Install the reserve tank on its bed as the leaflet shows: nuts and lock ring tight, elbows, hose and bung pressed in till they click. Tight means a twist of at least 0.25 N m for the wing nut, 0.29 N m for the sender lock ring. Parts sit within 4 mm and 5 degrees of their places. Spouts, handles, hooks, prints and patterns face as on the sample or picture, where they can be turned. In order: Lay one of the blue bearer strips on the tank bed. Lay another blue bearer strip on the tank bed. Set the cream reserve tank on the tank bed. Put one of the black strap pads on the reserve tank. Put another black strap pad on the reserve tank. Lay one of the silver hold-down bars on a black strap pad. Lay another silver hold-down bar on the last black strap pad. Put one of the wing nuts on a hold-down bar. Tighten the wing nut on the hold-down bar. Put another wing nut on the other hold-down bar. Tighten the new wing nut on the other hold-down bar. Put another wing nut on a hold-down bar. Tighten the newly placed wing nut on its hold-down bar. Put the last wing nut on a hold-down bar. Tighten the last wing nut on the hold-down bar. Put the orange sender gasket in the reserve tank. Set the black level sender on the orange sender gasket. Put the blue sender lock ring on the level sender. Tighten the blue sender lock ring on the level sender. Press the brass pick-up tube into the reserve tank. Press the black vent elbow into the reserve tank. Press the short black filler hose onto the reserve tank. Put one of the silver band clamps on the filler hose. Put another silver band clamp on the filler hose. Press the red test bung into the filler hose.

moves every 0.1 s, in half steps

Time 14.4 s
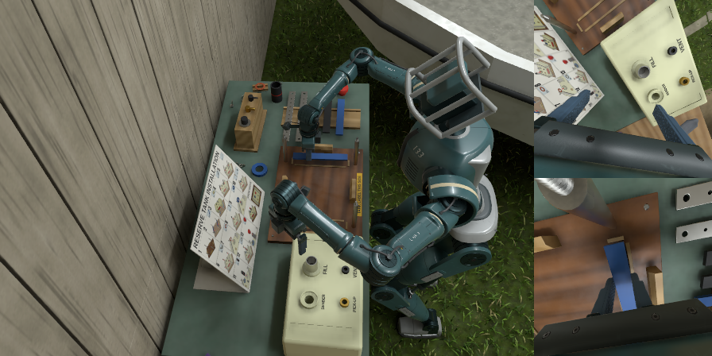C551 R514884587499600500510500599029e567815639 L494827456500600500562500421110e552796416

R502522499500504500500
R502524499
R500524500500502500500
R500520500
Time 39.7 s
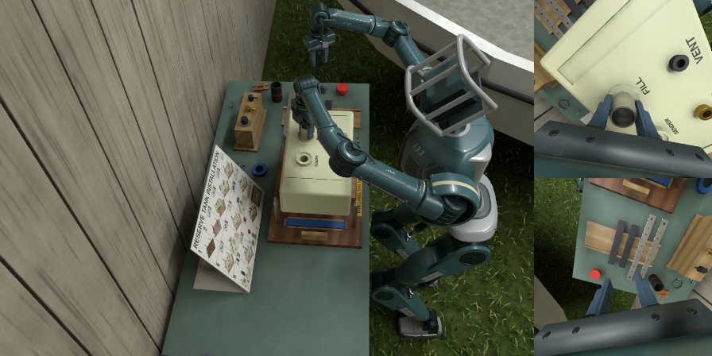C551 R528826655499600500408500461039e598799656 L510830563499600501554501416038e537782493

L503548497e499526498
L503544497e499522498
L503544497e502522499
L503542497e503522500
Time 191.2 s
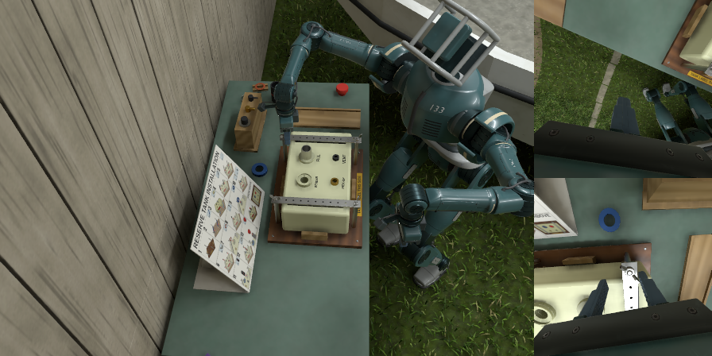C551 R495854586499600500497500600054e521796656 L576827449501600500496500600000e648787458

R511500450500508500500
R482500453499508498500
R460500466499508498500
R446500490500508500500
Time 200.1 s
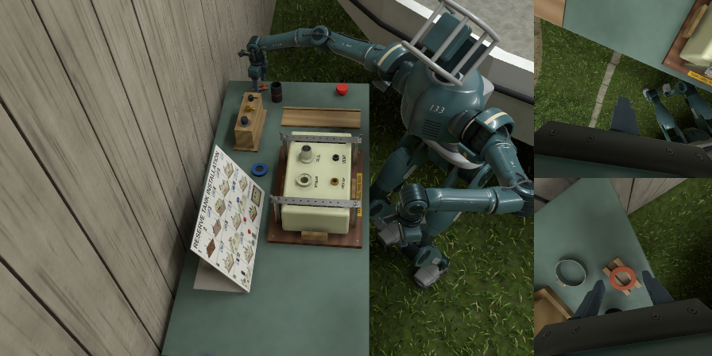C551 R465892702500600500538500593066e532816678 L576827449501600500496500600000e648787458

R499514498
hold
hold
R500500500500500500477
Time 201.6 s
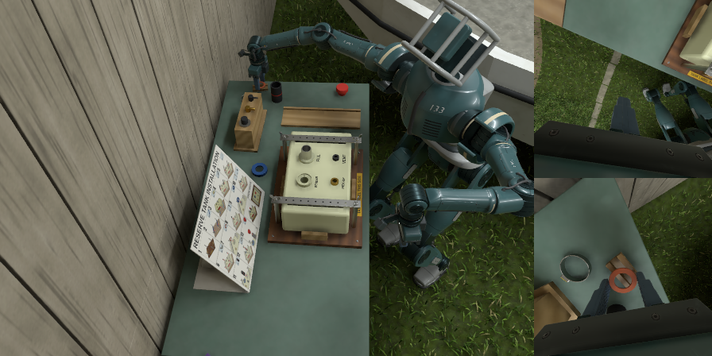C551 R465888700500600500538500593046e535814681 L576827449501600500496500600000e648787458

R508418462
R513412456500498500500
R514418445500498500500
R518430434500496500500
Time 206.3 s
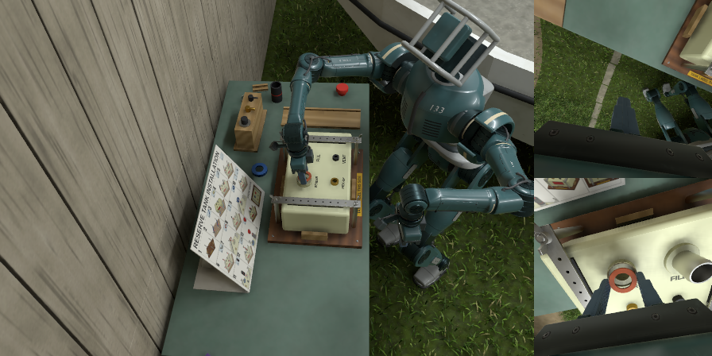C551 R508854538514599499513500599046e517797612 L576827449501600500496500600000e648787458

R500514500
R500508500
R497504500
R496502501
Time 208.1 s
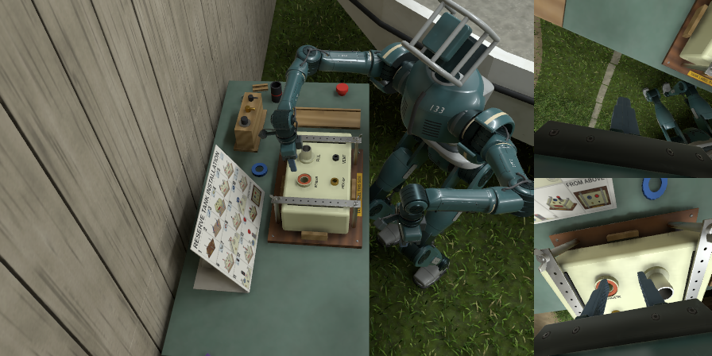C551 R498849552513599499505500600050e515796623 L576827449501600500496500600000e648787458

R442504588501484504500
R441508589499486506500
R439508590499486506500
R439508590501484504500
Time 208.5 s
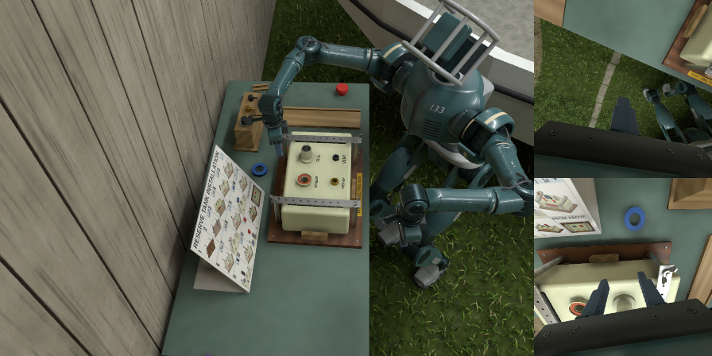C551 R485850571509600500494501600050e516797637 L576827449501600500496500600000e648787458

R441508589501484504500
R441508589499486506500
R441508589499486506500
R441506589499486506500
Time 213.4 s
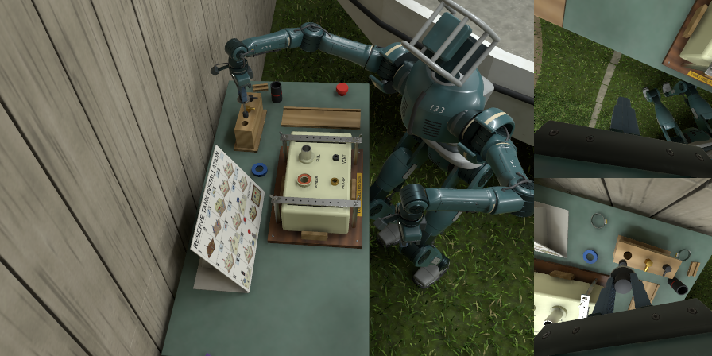C551 R456829616500600500465500594027e520793651 L576827449501600500496500600000e648787458

R548498441500498500500
R554514430500496500500
R556520426
R551520433499498498500
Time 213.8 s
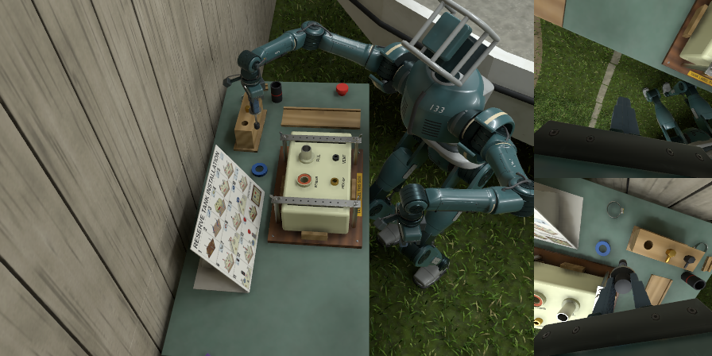C551 R466832603499600501463499593027e520793652 L576827449501600500496500600000e648787458

R544516444
R533512458
R520506474
R508502488
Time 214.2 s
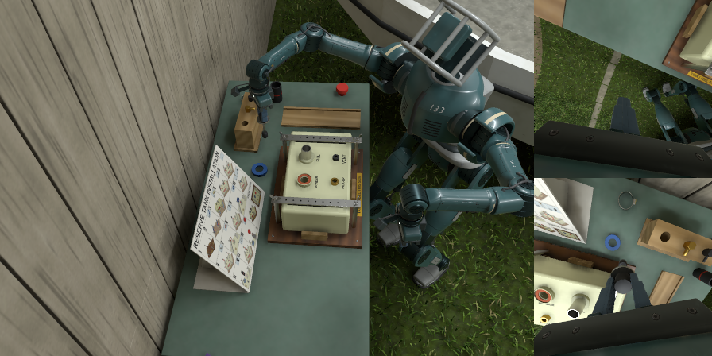C551 R473835593500600500463500593027e520793651 L576827449501600500496500600000e648787458

R503500497
hold
hold
B501500499
B503501491
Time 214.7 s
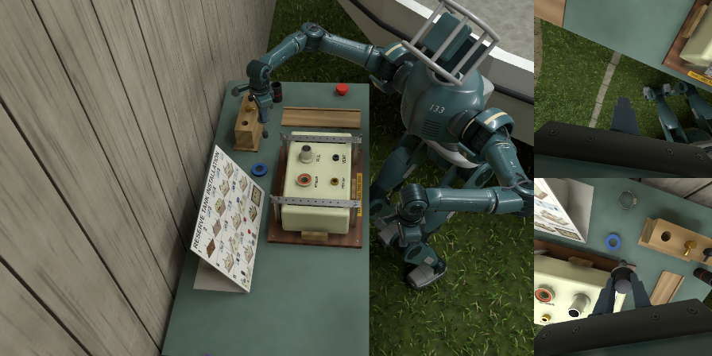C551 R473835594500600500463500593027e520793651 L575827449501600500496500600000e648787458

B507503476
B511506458
B515507445
B518507436
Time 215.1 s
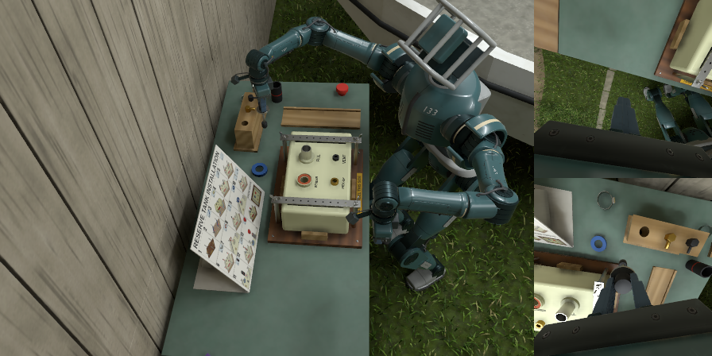C551 R473835610500600500476500597027e525793659 L555827453501600500510500600000e631787453

B519507433
B518507436
B515507444
B512505456
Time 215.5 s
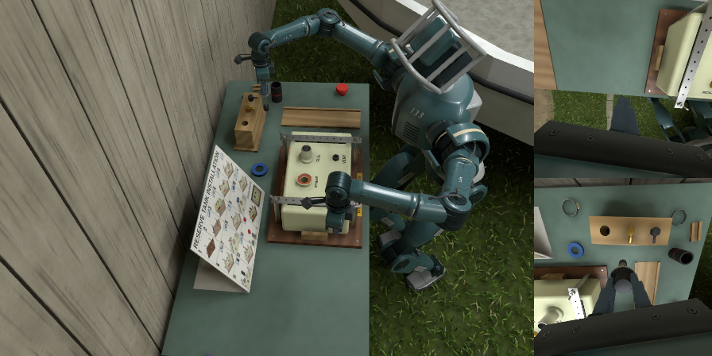C551 R475835632500600500494500600027e536793672 L527828463501600500528500596000e601787449

B507503472
hold
hold
hold
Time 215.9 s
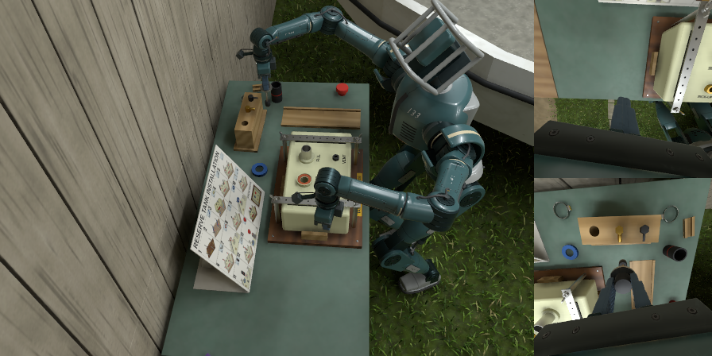C551 R476835636500600500497500600027e539793675 L522827465501600500531500595000e593787449

hold
hold
hold
R502494490
R508488478
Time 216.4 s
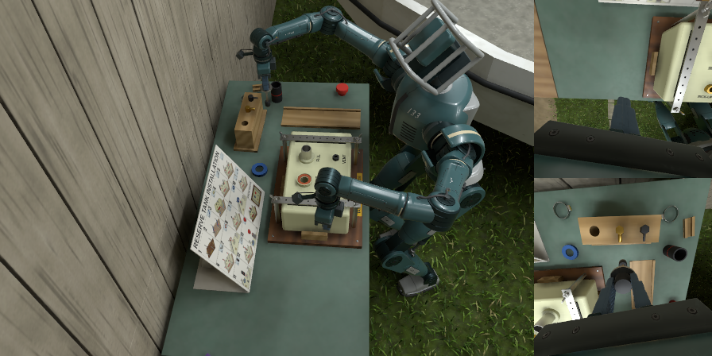C551 R476834636500600500497500600027e539793674 L522827466501600500531500595000e594787449

R513480459500498500500
R518472442
R525464426500498500500
R529460418500498500500
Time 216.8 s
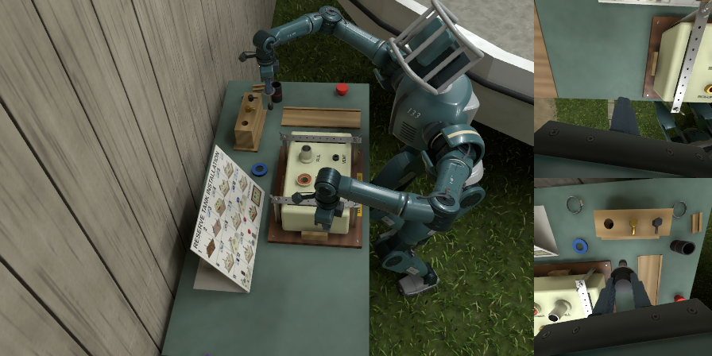C551 R480829624500600500496500600027e537790670 L522827465501600500531500595000e593787449

R528458413500496500500
R526460412
R528466411500498500500
R530476409500496500500e487472449
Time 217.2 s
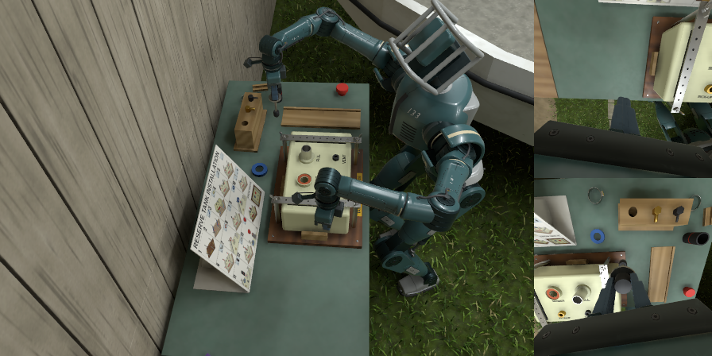C551 R486821605499600501494499600027e533785660 L522827465501600500531500595000e593787449

R531488408
R530498406499498498500
R530506406499498498500
R530510406500496500500
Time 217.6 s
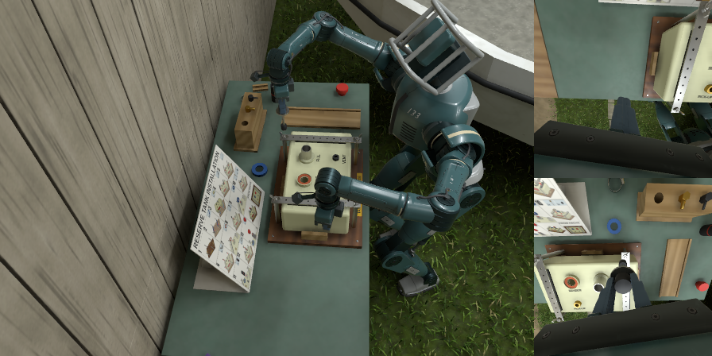C551 R492819588500600501492499600027e529781648 L522827465501600500531500595000e593787449

R531510405498496501500
R531510405
R531510405500498500500
R531510405500496500500
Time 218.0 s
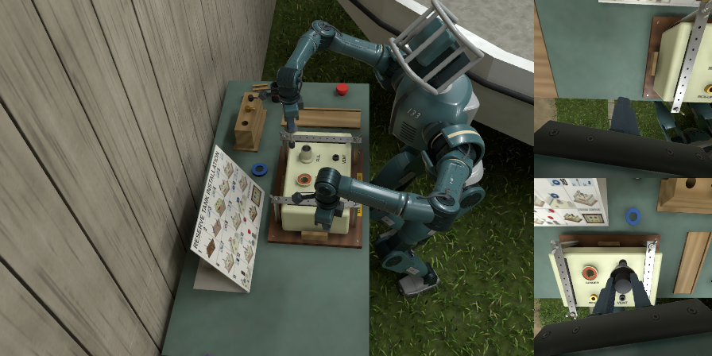C551 R499822565500600501489499599027e527781633 L522827466501600500531500595000e593787449

R530510404500494500500
R528510408498494501500
R527510416
R523508430
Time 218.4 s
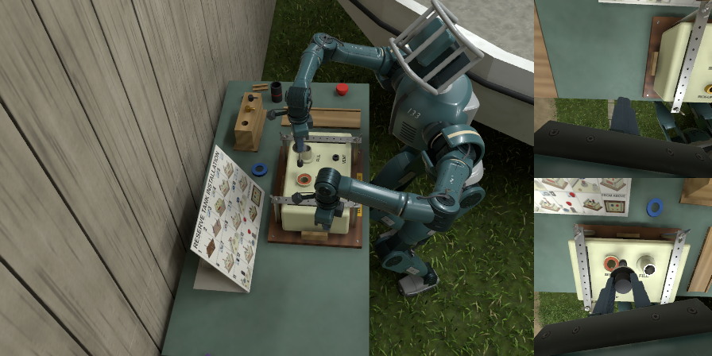C551 R505824545499600500486500599027e528781616 L522827465501600500531500595000e593787449

R517506451
R510504468
R506502485
hold
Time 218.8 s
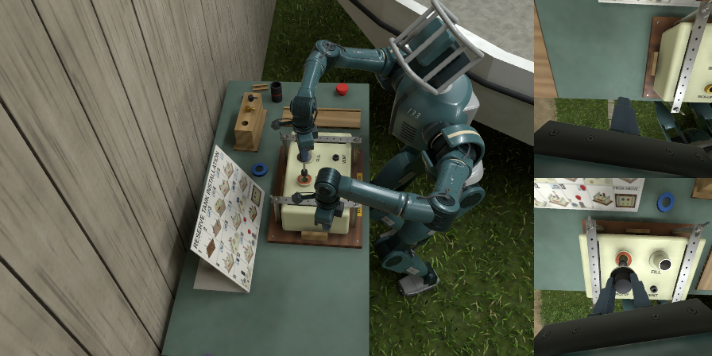C551 R508825537499600500486500599027e529782609 L522827465501600500531500595000e593787449

R500500500
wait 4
R498502501
R497508503
R497514503
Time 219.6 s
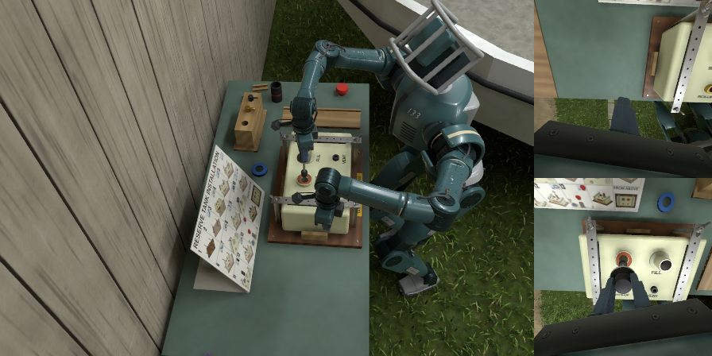C551 R508826538499600500486500599027e529782609 L522827465501600500531500595000e593787449

R497518503
R498522501
R501528502
R502538499e495510504
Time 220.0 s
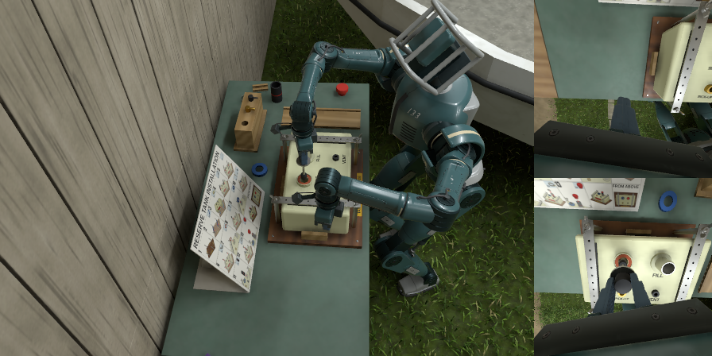C551 R507831538499600500486500599027e528784610 L522827465501600500531500595000e593787449

R500548500
R500556500
R498558501
R500558500
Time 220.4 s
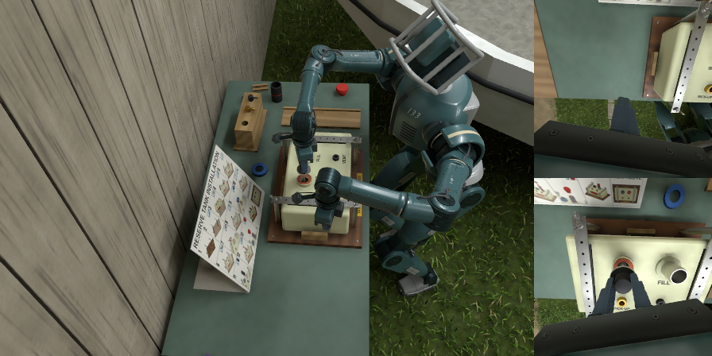C551 R507843538499600500486500599027e526789610 L522827465501600500531500595000e593787449

R500556500
R500548500
R500536500
R500522500
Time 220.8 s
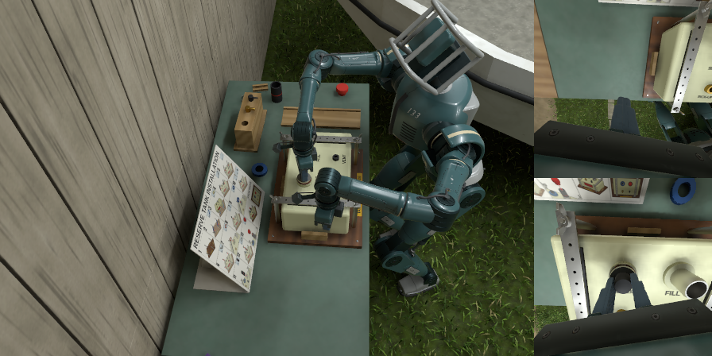C551 R507853538499600500486500599027e524793610 L522827465501600500531500595000e593787449

R501512502
hold
hold
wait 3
R498504501
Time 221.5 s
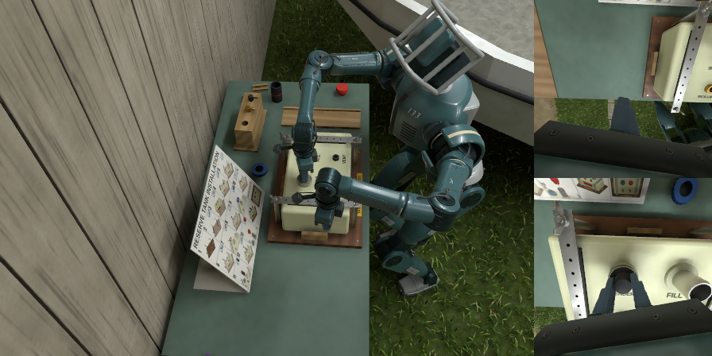C551 R507854538498600500486500599026e524794611 L522827465501600500531500595000e593787449

R499504498
R500504497
R502504499
R503504500
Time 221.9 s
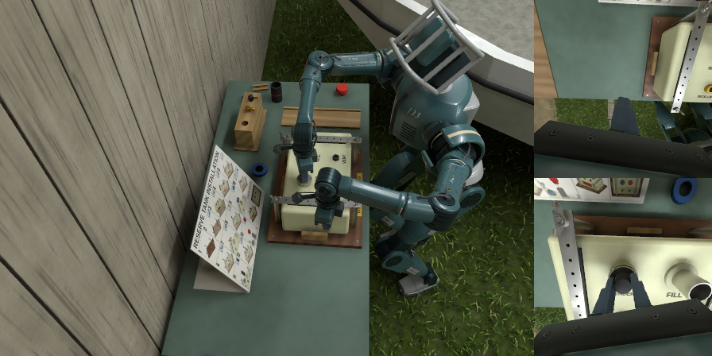C551 R507854538498600500486499599026e524794610 L522827466501600500531500595000e593787449

hold
R500504500500500497500
hold
hold
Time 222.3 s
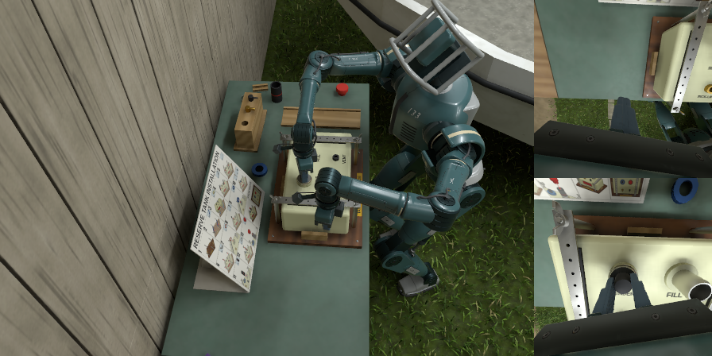C551 R507854538499600500486500599026e524794610 L522827466501600500531500595000e593787449

hold
hold
hold
R500500500500500500500
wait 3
R500500500500500500516
hold
hold
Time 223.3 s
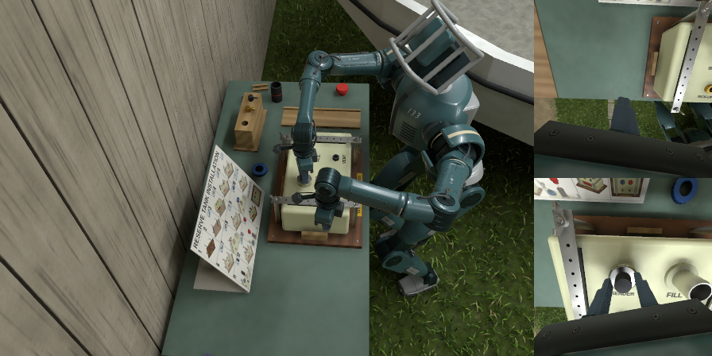C551 R507854538499600500486500599042e524794611 L522827465501600500531500595000e593787449

hold
R500496500
R500488500
R500474503
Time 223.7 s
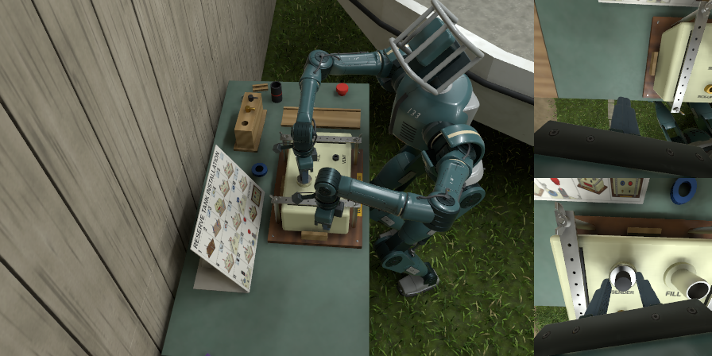C551 R507852538499600500486500599042e524793611 L522827465501600500531500595000e593787449

R497456505502498499500
R489446512502496499537
R476452524500492500500
R461470541500486500500
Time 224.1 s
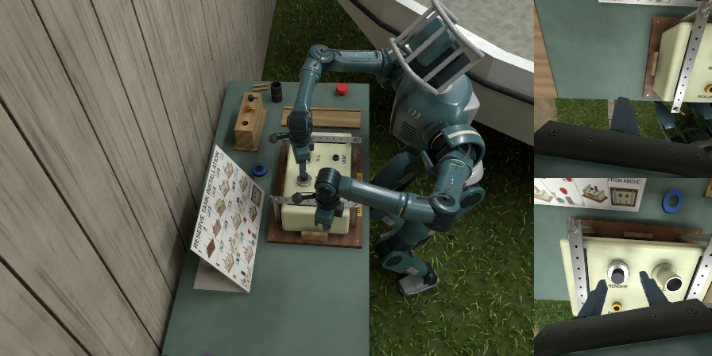C551 R504842542499600500482499598061e525789613 L522827465501600500531500595000e593787449

R446496554500482500500
R439516562500478500500
R436528567500478500500
R434534568500478500500
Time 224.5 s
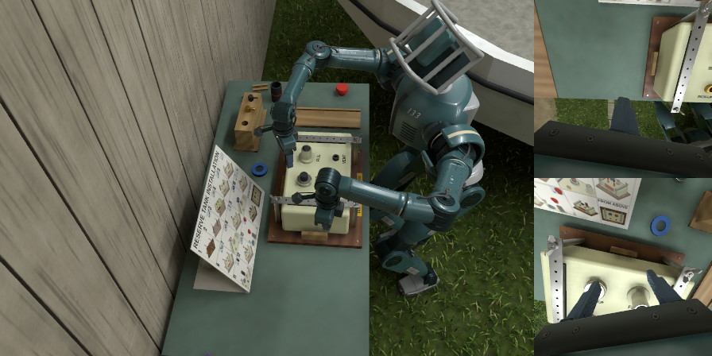C551 R491846555499600500466500594079e523792622 L522827465501600500531500595000e593787449

R436538567500478500500
R441544563500478500500
R447554556500480500500
R452568549500482500500
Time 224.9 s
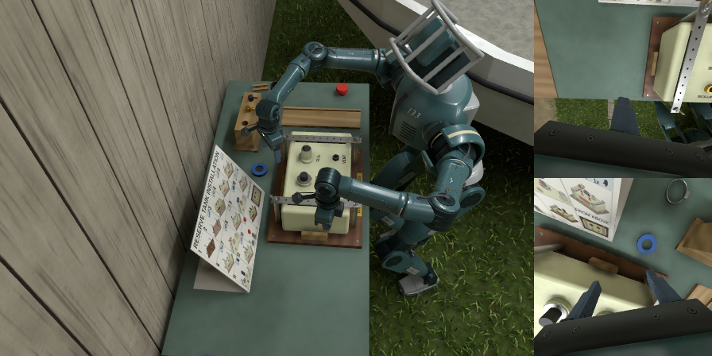C551 R478856568500600500452500588079e521798629 L522827465501600500531500595000e593787449

R457578545500486500500
R461584541501488502500
R463586537501488502500
R465582536500486500500
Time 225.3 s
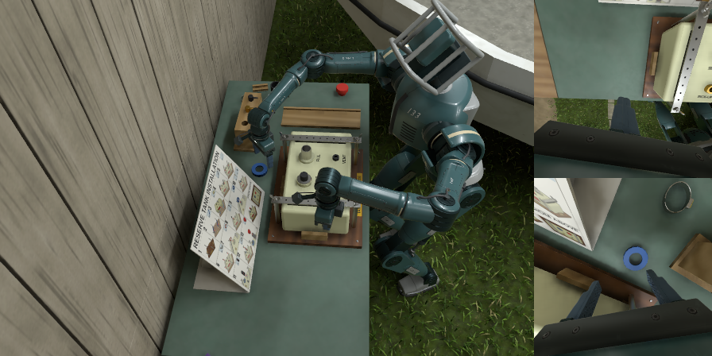C551 R470874577500600501444499583079e520808631 L522827465501600500531500595000e593787449

R470574532500486500500
R474560526498490501500
R483540517
R490524510501498502500
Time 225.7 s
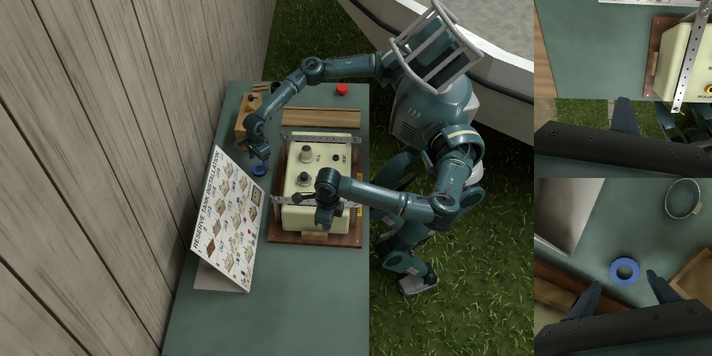C551 R465885582500600500439500579079e520816630 L522827465501600500531500595000e593787449

R495510504
R498502501500500500500
hold
hold
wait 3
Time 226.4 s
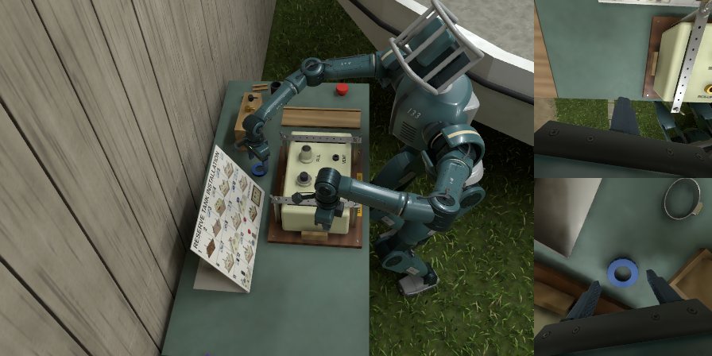C551 R465886582500600500439500579079e520817630 L522827465501600500531500595000e593787449

R502506499
R502514499
R502524499
R499530498
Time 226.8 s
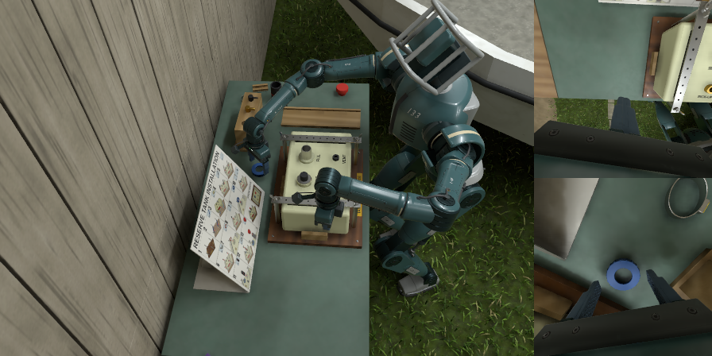C551 R465890582500600500439500579079e521818629 L522827465501600500531500595000e593787449

R499532498
R500526500
R501518502
R500510500
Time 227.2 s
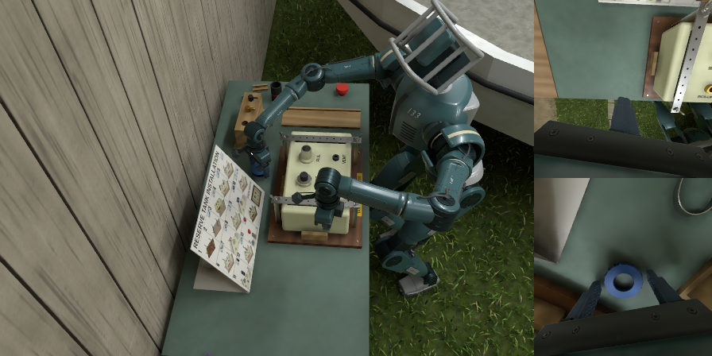C551 R465895582500600500439500579079e521821628 L522827466501600500531500595000e593787449

hold
hold
R500500500500500500460
R500500500500500500460
R500500500500500500460
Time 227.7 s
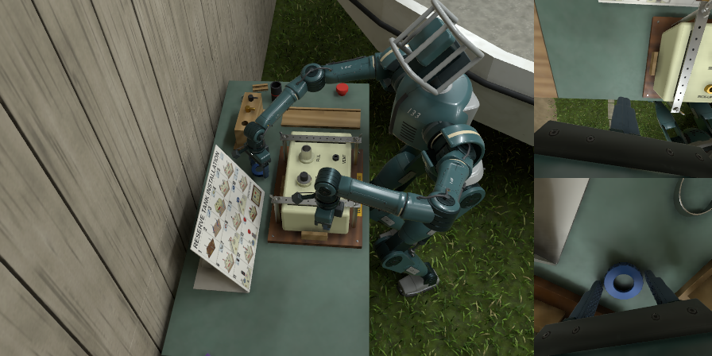C551 R465895582500600500439500579070e521821628 L522827465501600500531500595000e593787449

R500500500500500500460
R500500500500500500460
R500500500500500500490
R500500500500500500490
R500500500500500500490
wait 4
R503488497500498500500
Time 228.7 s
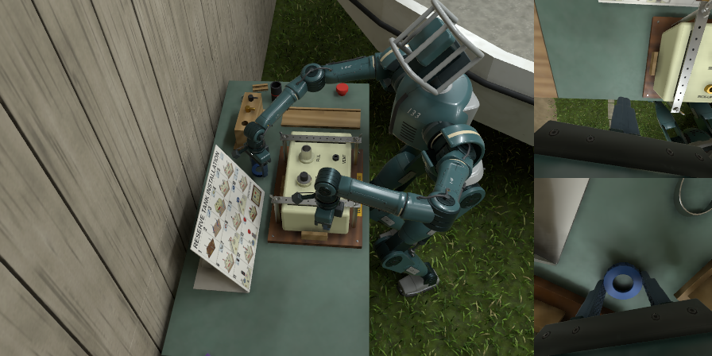C551 R465895582500600500439500579060e521821628 L522827465501600500531500595000e593787449

R507474492500496500500
R511450486500492500500
R518432481500486500500
R524414476500482500500
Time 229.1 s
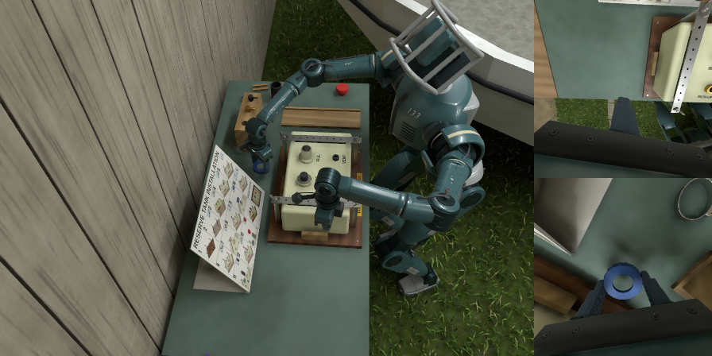C551 R467885579499600500434499575060e520816630 L522827465501600500531500595000e593787449

R530404471500480500500
R532398469500478500500e500438500
R532400466500478497500
R535406464500476497500
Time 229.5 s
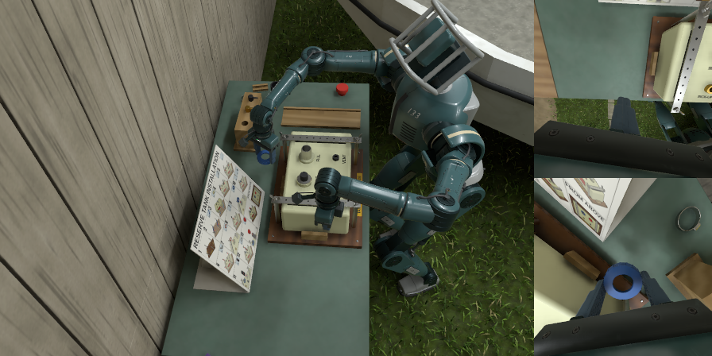C551 R474864573499600500423499563060e521804631 L522827465501600500531500595000e593787449

R538414461500474500500
R542430456500470500500
R546446452500468500500
R551462446500464500500
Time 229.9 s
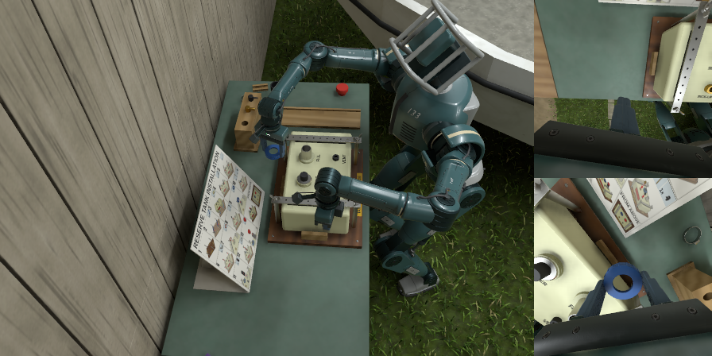C551 R483849563499600500411499545060e522796627 L522827465501600500531500595000e593787449

R553472444500462500500
R554480443499462498500
R556484442499462498500
R556490442500460500500
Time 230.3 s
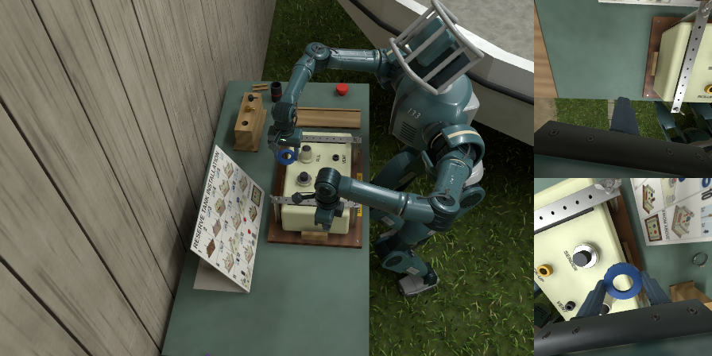C551 R495844551500600500402500518060e523793621 L522827466501600500531500595000e593787449

R554496443500462500500
R549504450500466500500
R540508457500472500500
R529508469500478500500
